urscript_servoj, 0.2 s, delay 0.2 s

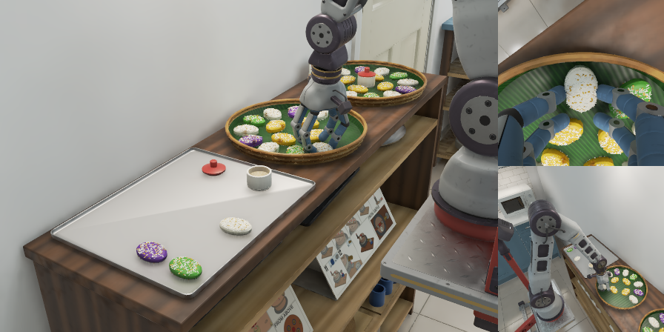R joints 10 14 141 -9 18 -61, 639 -75 25, 12 -7 -99, 50 86 0, 31, tips 18 -23 146, 18 24 146, -18 22 146, -18 -22 146. Torso joints 418. Camera 139 914 544, 50 -73 -46, -83 -56 -3
servoj([0.1734, 0.2495, 2.4631, -0.1599, 0.3054, -1.0668])
rq_move(193)
set_thumb([0.018, -0.023, 0.146])
set_index([0.018, 0.024, 0.146])
set_middle([-0.018, 0.022, 0.146])
set_ring([-0.018, -0.022, 0.146])
set_torso([0.418])

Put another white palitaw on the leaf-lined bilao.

servoj([0.1734, 0.2487, 2.4632, -0.1594, 0.3060, -1.0673])
rq_move(174)
set_thumb([0.018, -0.028, 0.146])
set_index([0.018, 0.028, 0.146])
set_middle([-0.018, 0.029, 0.146])
set_ring([-0.018, -0.028, 0.146])
